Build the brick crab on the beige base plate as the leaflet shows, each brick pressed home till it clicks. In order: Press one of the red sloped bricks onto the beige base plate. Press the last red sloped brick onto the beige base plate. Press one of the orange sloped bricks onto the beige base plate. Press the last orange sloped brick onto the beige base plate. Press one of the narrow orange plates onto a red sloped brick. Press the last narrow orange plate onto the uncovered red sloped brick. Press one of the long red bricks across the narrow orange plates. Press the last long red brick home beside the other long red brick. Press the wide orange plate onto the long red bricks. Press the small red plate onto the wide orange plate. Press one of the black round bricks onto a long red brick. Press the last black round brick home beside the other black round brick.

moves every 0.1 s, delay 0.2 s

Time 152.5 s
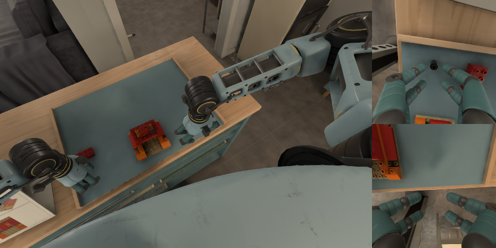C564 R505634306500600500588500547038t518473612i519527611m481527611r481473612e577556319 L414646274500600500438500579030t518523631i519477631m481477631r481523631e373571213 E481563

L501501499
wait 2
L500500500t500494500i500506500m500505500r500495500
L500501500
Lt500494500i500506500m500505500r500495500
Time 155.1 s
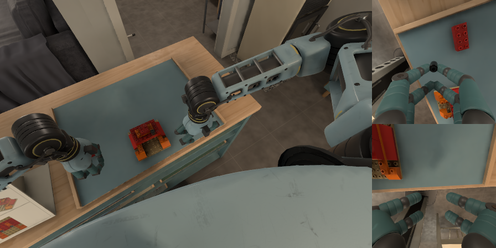C564 R505634306500600500588500547038t518473612i519527611m481527611r481473612e577556319 L427630282499600500484500599009t518512631i519486631m481495628r481505628e376577225 E481563

L535496520500551500500
L536497520500551500500
L536498520500551500500
L535499520500551500500
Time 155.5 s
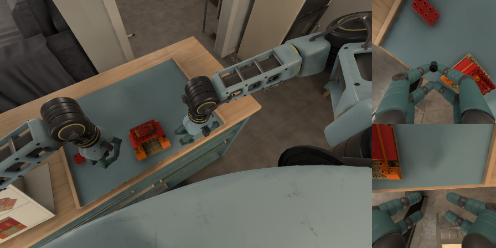C564 R505634306500600500588500547038t518473612i519527611m481527611r481473612e577556319 L438628289499600499540502592009t518512631i519486631m481495628r481505628e382582239 E481563

L534499520500551500500
L532500518500546500500
L528502516500539500500
L520506511500526500500
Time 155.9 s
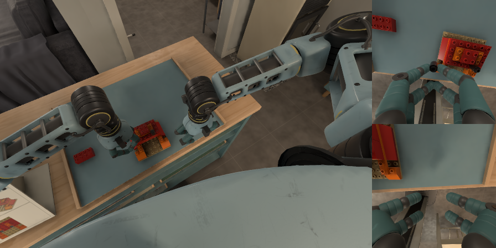C564 R505634306500600500588500547038t518473612i519527611m481527611r481473612e577556318 L449627295498600499583502556009t518512631i519486631m481495628r481505628e389583252 E481563

L512510506
L505508502501506500500
hold
L500502499
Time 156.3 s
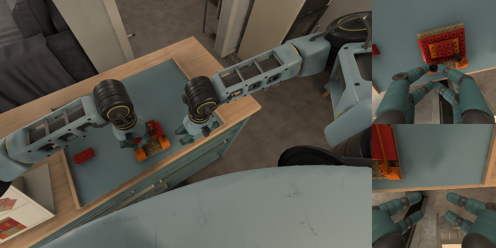C564 R505634306500600500588500547038t518473612i519527611m481527611r481473612e577556318 L457629300497600499597503524009t518512631i519486631m481495628r481505628e394583259 E481563

hold
hold
hold
L500499499
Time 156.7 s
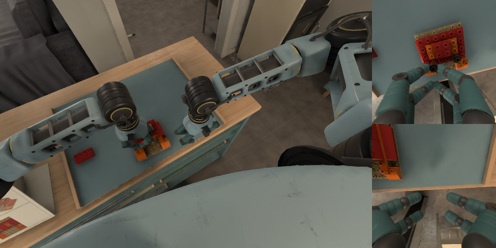C564 R505634306500600500588500547038t518473612i519527611m481527611r481473612e577556318 L457630300497600500598503522009t518512631i519486631m481495628r481505628e395583259 E481563

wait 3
L500502498499500500500
L500505498499500501500
L500508498
L500508499
L500507499t500483492i500529483
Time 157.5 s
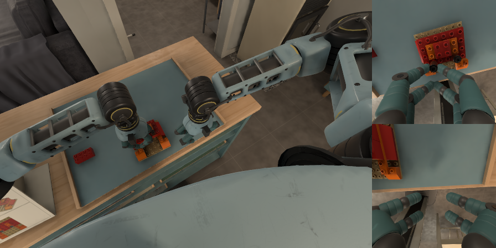C564 R505634306500600500588500547038t518473612i519527611m481527611r481473612e577556318 L457631300497600499598503522009t518512631i519486631m481495628r481505628e395583259 E481563

L500505500
L499503499
L498501499
hold
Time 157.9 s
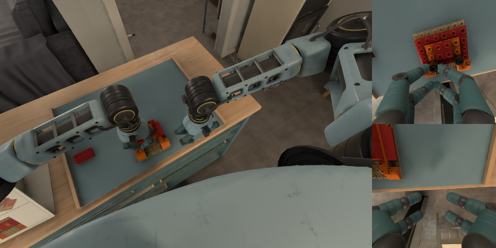C564 R505634306500600500588500547038t518473612i519527611m481527611r481473612e577556318 L457633300496600499598504522009t518512631i519487631m481495628r481505628e395584259 E481563

L500500500
L502500501
L503500501
L502500500
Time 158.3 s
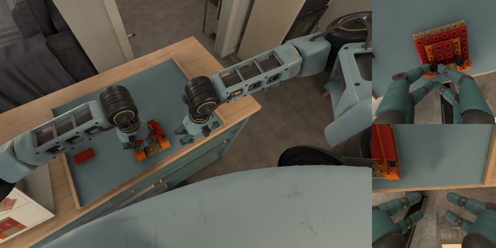C564 R505634306500600500588500547038t518473612i519527611m481527611r481473612e577556318 L457634300496600499598504522009t518512631i519487631m481495628r481505628e395584259 E481563

L500500498
L499502498
L499504498
L499505498t500482492i500530483m500518489r500482490
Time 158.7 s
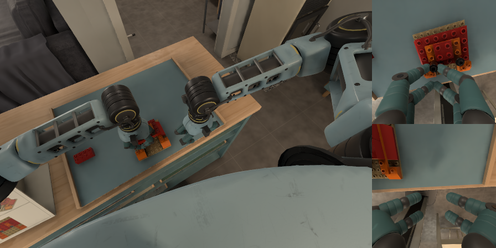C564 R505634306500600500588500547038t518473612i519527611m481527611r481473612e577556318 L458634300496600499598504522009t518512631i519487631m481495628r481505628e396584259 E481563

L499506498
hold
hold
L499502499
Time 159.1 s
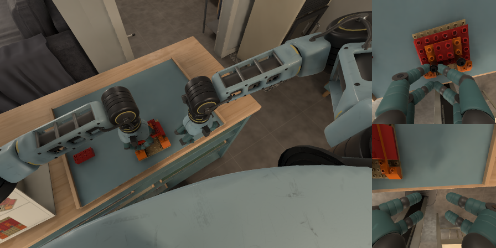C564 R505634306500600500588500547038t518473612i519527611m481527611r481473612e577556318 L457635300496600499598504522009t518512631i519487631m481495628r481505628e395584259 E481563

L499500499
hold
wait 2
L500500499t500491496i500516493m500509495r500491495
L500499499t500500499i500500499m500501500r500500499
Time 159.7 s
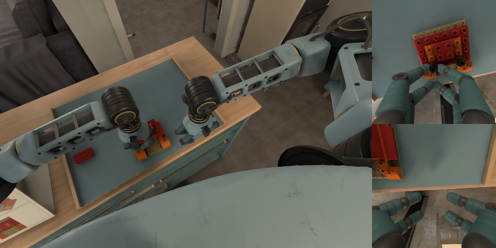C564 R505634306500600500588500547038t518473612i519527611m481527611r481473612e577556318 L457635300496600499598504522009t518512631i519487631m481495628r481505628e395584259 E481563

L500497500t500502500i500498500m500498500r500502500
L500496501t500504500i500496500m500496500r500504500
L500496501500500501500t500509500i500492500m500489501r500510501
Lt500509500i500492499m500488502r500511502
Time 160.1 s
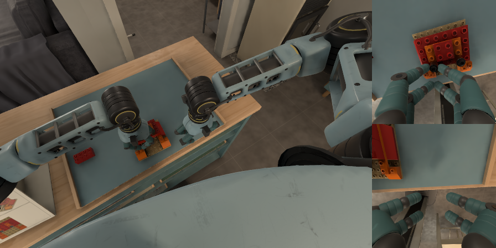C564 R505634306500600500588500547038t518473612i519527611m481527611r481473612e577556318 L457634300496600499598504522014t518514631i519484631m481493628r481508628e396584259 E481563

Lt500506500i500495499m500489502r500511502
Lt500502500i500498500m500492502r500507502
L500499499r500505501
Lr500503501
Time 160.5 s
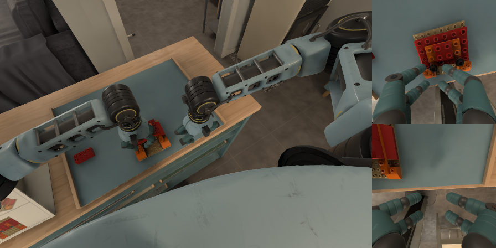C564 R505634306500600500588500547038t518473612i519527611m481527611r481473612e577556318 L457634301495600499598505522029t518523631i519477631m481482630r481518630e396584260 E481563

hold
Lt500496500i500505500m500505500r500496500
Lm500505500r500496500
Lt500496500i500505500r500496500
Lt500496500i500505500m500505500r500496500
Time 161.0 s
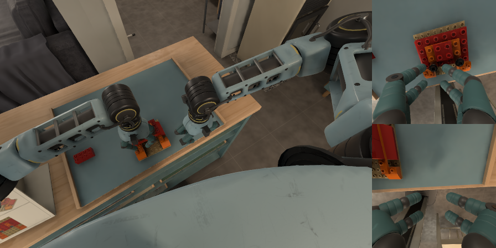C564 R505634306500600500588500547038t518473612i519527611m481527611r481473612e577556318 L457634301495600499598505522026t518521631i519479631m481480631r481520631e396584260 E481563

Lt500496500i500505500m500505500r500496500
Lt500496500i500505500m500505500r500496500
Lt500496500i500501500m500505500r500496500
Lt500496500r500496500
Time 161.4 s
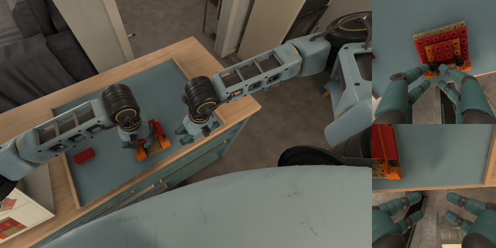C564 R505634306500600500588500547038t518473612i519527611m481527611r481473612e577556318 L457634301495600499598505522016t518516631i519484631m481486631r481515631e396584260 E481563

Lt500499500i500503499m500501500r500499500
Lt500491496i500518492m500514493r500486494
Lt500482491i500532483m500527484r500474485
Lt500478487i500536477m500531478r500469479
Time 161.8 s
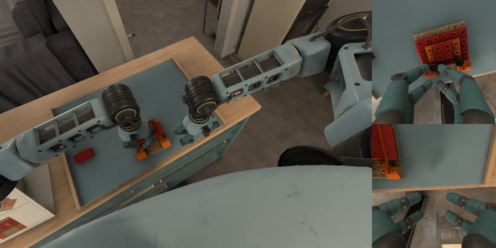C564 R505634306500600500588500547038t518473612i519527611m481527611r481473612e577556318 L457634301495600499598505522013t518514631i519485631m481490631r481512631e396584260 E481563

Lt500479488i500534478m500526482r500474482
Lt500478489i500534479r500474483
Lt500478488i500536477m500527481r500473482
Lt500477487i500537475m500528479r500471480
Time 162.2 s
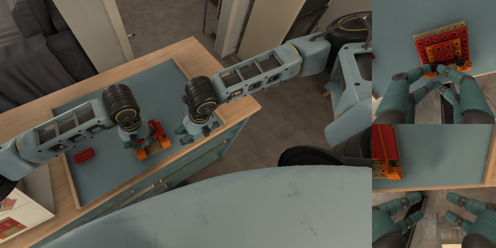C564 R505634306500600500588500547038t518473612i519527611m481527611r481473612e577556318 L457634301495600499598505522009t518512630i519487631m481496628r481506628e396584260 E481563

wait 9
L500498498
hold
L500498497
L501500498
L500501498
L499501498
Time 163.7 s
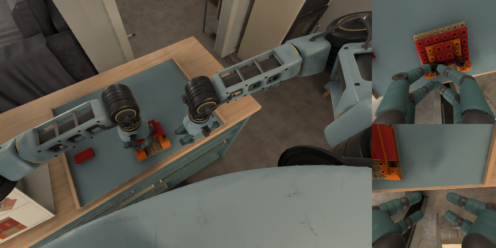C564 R505634306500600500588500547038t518473612i519527611m481527611r481473612e577556318 L457633300495600499598505522009t518512630i519487631m481496628r481506628e396584260 E481563

L497501498
L499500499
L501500500
L503500501
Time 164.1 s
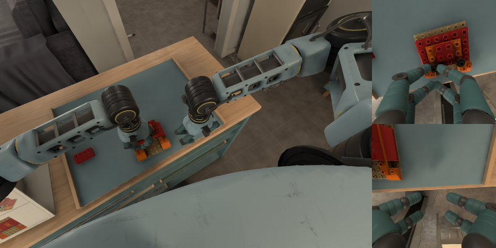C564 R505634306500600500588500547038t518473612i519527611m481527611r481473612e577556318 L457634300495600499598505522009t518512629i519487631m481496628r481506628e396584259 E481563

L503500501
hold
L500500499t500477488i500538474
L499503498
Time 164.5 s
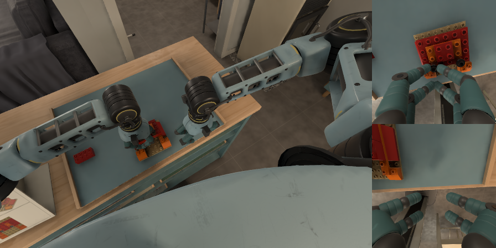C564 R505634306500600500588500547038t518473612i519527611m481527611r481473612e577556318 L458634300495600499598505522009t518512629i519487631m481496628r481506628e396584260 E481563

L499505498
L499507498
L499508498
hold
hold
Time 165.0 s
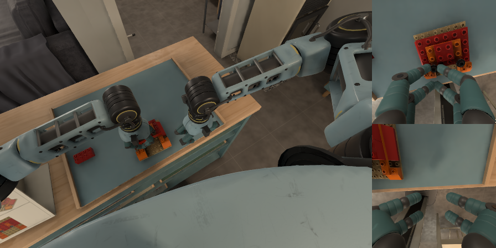C564 R505634306500600500588500547038t518473612i519527611m481527611r481473612e577556319 L458634301495600500598505522009t518512629i519488631m481496628r481506628e396584260 E481563

L499505498
L499502498
hold
hold
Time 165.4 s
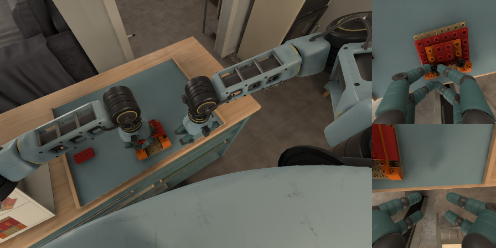C564 R505634307500600500588500547038t518473612i519527611m481527611r481473612e577556319 L458634301495600500598505522008t518512629i519488630m481496628r481506628e396584260 E481563

hold
L499502498t500481491i500530483m500523485r500477486
Lt500493498i500511496m500508496r500492496
L499501498t500501500i500499500m500499500r500501500
Lt500503500i500497500m500497500r500503500
L499500498t500505500i500495500m500495500r500505500
L499498498t500507500i500494500m500489501r500509501
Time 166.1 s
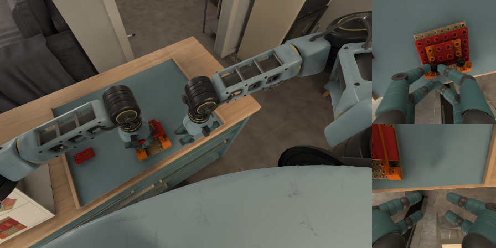C564 R505634306500600500588500547038t518473612i519527611m481527611r481473612e577556319 L458634301495600500598505522011t518513630i519487631m481495628r481507629e396584260 E481563

L498492498t500508501m500488502r500509502
L497485498t500503501m500490502r500508502
L488473498500500499500t500500501m500493502r500506502
L478463497500500498500e480478495
